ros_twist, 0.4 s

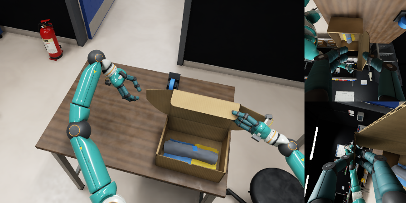R 552 -144 342, 36 93 10, 28 0 -96, 0, tips 0 -10 146, 12 7 146, -12 4 144. L 566 288 318, -1 -70 -71, 100 -2 0, 35, tips 0 27 145, 12 -25 147, -12 -26 147. Base. Camera -82 41 1184, 58 15 -80, 27 -96 1

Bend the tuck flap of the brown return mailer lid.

right_twist: {linear: {x: -0.003, y: 0.000, z: 0.010}, angular: {x: 0.00, y: 0.20, z: 0.00}}
right_gripper: {position: 0.000}
right_thumb: {thumb_x: 0.000, thumb_y: -0.025, thumb_z: 0.014}
right_index: {index_x: 0.000, index_y: 0.002, index_z: 0.002}
right_middle: {middle_x: 0.000, middle_y: 0.015, middle_z: 0.009}
left_twist: {linear: {x: 0.000, y: 0.000, z: 0.000}, angular: {x: 0.00, y: 0.00, z: 0.00}}
left_gripper: {position: 0.035}
left_thumb: {thumb_x: 0.000, thumb_y: 0.000, thumb_z: 0.000}
left_index: {index_x: 0.000, index_y: 0.000, index_z: 0.000}
left_middle: {middle_x: 0.000, middle_y: 0.000, middle_z: 0.000}
cmd_vel: {linear: {x: 0.000, y: 0.000}, angular: {z: 0.000}}
